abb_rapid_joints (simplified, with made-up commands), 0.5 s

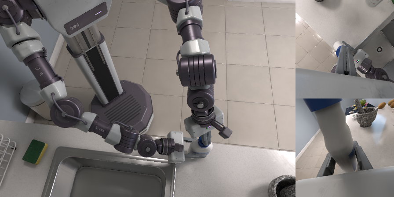R joints 56 11 -81 48 -2 14 -121, 740 74 100, 59 76 -26, 79 -61 -1, 45. L joints 97 4 -103 46 -65 0 -57, 744 58 220, 41 -8 -91, -20 -98 0, 0. Torso joints 881. Camera 802 -168 957, -39 21 -90, 61 79 -7
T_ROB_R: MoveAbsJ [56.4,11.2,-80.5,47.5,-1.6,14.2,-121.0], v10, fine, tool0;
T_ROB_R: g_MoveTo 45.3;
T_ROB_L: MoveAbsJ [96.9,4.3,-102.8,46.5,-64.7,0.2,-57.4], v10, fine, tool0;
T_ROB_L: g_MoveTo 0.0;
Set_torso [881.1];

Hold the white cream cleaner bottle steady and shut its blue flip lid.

T_ROB_R: MoveAbsJ [56.7,10.6,-80.7,45.8,-1.9,15.5,-121.1], v20, fine, tool0;
T_ROB_R: g_MoveTo 40.0;
T_ROB_L: MoveAbsJ [94.2,1.6,-104.6,40.8,-61.9,1.2,-59.5], v50, fine, tool0;
